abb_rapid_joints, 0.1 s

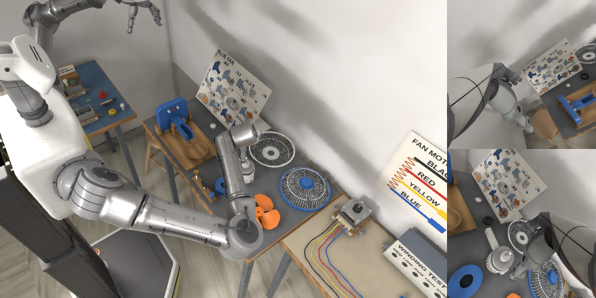R joints 47 50 -54 114 46 -65 38, 651 -147 995, 0 0 -100, 86 52 0, 98, tips 9 -6 134, 25 108 136, 6 109 135, -11 109 131. L joints 45 87 -8 130 84 -93 52, 529 384 1314, 0 0 -100, -100 0 0, 104, tips 9 10 133, 25 -112 135, 7 -113 135, -11 -113 131. Torso joints 812. Base. Camera 103 -728 1959, 38 51 -77, 81 -58 1
T_ROB_R: MoveAbsJ [47.3,50.2,-53.5,113.7,46.0,-64.9,38.1], vmax, fine, tool0;
T_ROB_R: g_MoveTo 98.3;
T_ROB_R: Set_thumb [9.3,-6.2,134.1];
T_ROB_R: Set_index [24.7,108.0,136.1];
T_ROB_R: Set_middle [6.4,108.7,135.3];
T_ROB_R: Set_ring [-11.3,109.1,131.3];
T_ROB_L: MoveAbsJ [44.6,87.3,-7.6,129.7,84.3,-92.7,52.4], vmax, fine, tool0;
T_ROB_L: g_MoveTo 103.7;
T_ROB_L: Set_thumb [8.8,9.9,133.1];
T_ROB_L: Set_index [24.9,-112.5,134.8];
T_ROB_L: Set_middle [6.5,-112.6,135.3];
T_ROB_L: Set_ring [-11.4,-113.3,131.3];
Set_torso [812.5];
Set_base [0.0,0.0,0.0];

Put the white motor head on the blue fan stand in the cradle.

T_ROB_R: MoveAbsJ [43.9,47.7,-55.3,110.3,41.5,-61.3,37.2], vmax, fine, tool0;
T_ROB_R: g_MoveTo 96.7;
T_ROB_R: Set_thumb [9.3,-2.4,134.5];
T_ROB_R: Set_index [24.8,107.4,135.9];
T_ROB_R: Set_middle [6.5,107.4,135.3];
T_ROB_R: Set_ring [-11.4,108.7,131.3];
Set_base [0.0,0.1,0.0];
